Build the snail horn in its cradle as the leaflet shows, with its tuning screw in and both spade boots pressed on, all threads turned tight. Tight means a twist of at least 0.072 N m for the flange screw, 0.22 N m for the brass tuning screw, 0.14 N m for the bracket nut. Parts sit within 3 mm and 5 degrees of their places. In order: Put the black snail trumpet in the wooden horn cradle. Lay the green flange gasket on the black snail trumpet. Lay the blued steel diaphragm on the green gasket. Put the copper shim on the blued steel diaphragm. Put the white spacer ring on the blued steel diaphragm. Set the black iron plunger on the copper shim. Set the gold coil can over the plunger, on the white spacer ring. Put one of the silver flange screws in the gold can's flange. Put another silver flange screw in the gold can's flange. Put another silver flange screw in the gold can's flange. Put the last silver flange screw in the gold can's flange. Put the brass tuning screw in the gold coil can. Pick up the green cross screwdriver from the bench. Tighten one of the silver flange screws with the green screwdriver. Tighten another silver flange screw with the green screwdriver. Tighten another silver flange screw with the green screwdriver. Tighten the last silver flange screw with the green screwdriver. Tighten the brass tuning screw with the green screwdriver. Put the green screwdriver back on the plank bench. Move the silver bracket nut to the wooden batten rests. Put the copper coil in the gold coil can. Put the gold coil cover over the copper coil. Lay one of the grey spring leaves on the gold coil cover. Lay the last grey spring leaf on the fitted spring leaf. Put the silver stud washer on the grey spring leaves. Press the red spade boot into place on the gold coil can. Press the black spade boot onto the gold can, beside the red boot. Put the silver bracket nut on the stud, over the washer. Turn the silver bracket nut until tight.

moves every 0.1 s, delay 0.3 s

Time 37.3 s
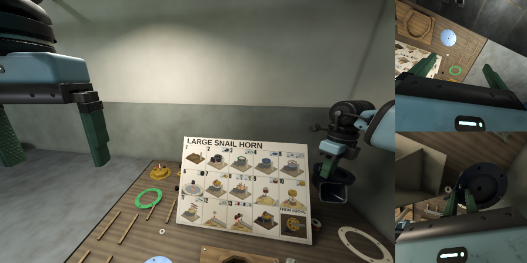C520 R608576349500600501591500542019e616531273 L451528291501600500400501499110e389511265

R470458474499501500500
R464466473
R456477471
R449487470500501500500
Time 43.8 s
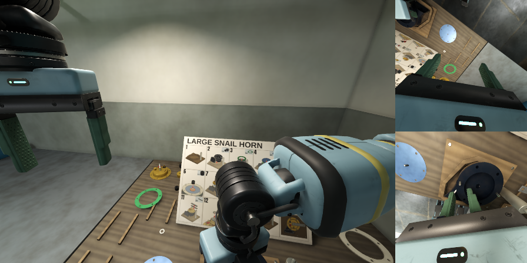C520 R515594292500600501593500536028e590526286 L450532296501600500403501476084e388511265

R533478539 L495533533501453501500e502507507
R535485541 L494533533500453501500e504507508
R536489541 L494534533500453500500e505507509
R535491541 L495534532501453500500e506507509
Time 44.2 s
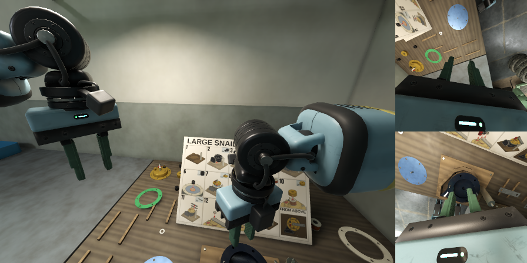C520 R524580303500600501593500536028e597522282 L448545310500600500438500421028e388514267

R532493539 L495533532501454500500e507508510
R529495534 L495533531501454500500e509509512
R522495526 L495534531501453501500e510509512
R514498517 L495535530500454501500e512511514
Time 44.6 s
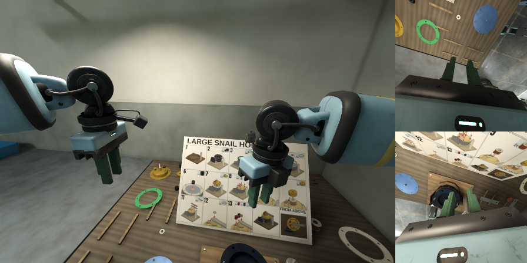C520 R541574322500600500593500536028e604525279 L445561326500600500513500401027e391518272

R507499509 L495535530501454500500e513511514
L495536529501454500500
L495537528501454500500
L496538527501453500500
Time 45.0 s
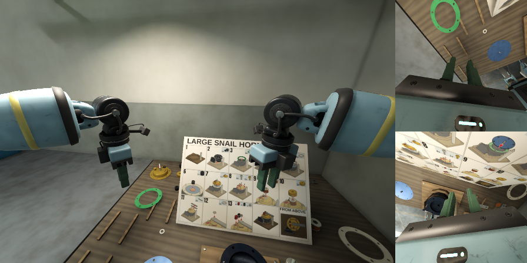C520 R548573331500600501593500536028e605526279 L443575338499600499568500427027e395522277

R500500500499500500500 L497539525501453500500
L497539522500454501500
L497538518500458501500
L498535513501462500500e512513508
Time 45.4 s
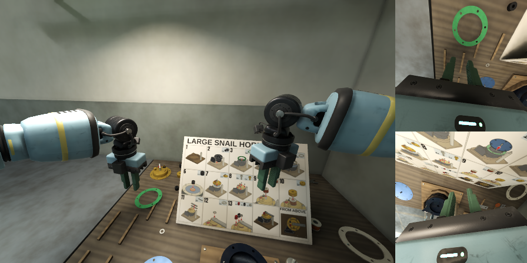C520 R548573331500600501593500536028e605526279 L441591350500600500599500488027e401528283

L499527507501471500500e508508505
L499517503501481500500e503508504
L500509501500491500500
L500503500500497500500
